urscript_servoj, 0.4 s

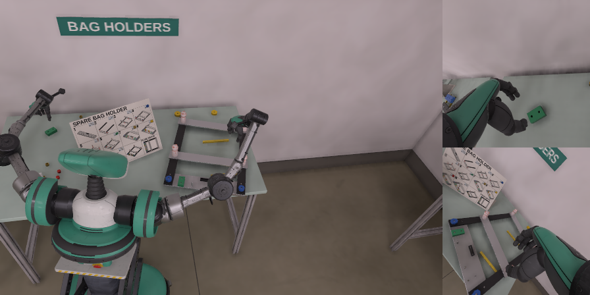R joints 129 66 -51 55 90 -116 -36, 475 -521 356, 0 1 -100, 83 56 1, 45, tips 15 17 124, 21 76 125, 4 76 125, -13 77 122, -28 79 109. L joints 128 52 -111 62 69 -77 67, 681 496 126, 0 0 -100, -55 -83 0, 51, tips 15 -14 124, 23 -79 125, 6 -79 125, -10 -41 66, -22 -39 59. Torso joints 131. Base. Camera -632 -414 1401, 70 -3 -72, 7 -99 11
servoj([2.2457, 1.1540, -0.8908, 0.9582, 1.5692, -2.0256, -0.6351]) # right
rq_move(137) # right
set_thumb([0.015, 0.017, 0.124]) # right
set_index([0.021, 0.076, 0.125]) # right
set_middle([0.004, 0.076, 0.125]) # right
set_ring([-0.013, 0.077, 0.122]) # right
set_little([-0.028, 0.079, 0.109]) # right
servoj([2.2298, 0.9017, -1.9353, 1.0766, 1.2099, -1.3493, 1.1736]) # left
rq_move(121) # left
set_thumb([0.015, -0.014, 0.124]) # left
set_index([0.023, -0.079, 0.125]) # left
set_middle([0.006, -0.079, 0.125]) # left
set_ring([-0.010, -0.041, 0.066]) # left
set_little([-0.022, -0.039, 0.059]) # left
set_torso([0.131])
set_base([0.000, 0.000, 0.0000])

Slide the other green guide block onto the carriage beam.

servoj([2.2394, 1.1573, -0.8911, 0.9622, 1.5726, -2.0220, -0.6349]) # right
servoj([2.1177, 0.9296, -1.9351, 1.1210, 1.1635, -1.2591, 1.2578]) # left
set_thumb([0.015, -0.013, 0.124]) # left
set_ring([-0.010, -0.041, 0.065]) # left
set_little([-0.021, -0.039, 0.059]) # left
set_torso([0.132])
set_base([0.000, 0.000, -0.0001])
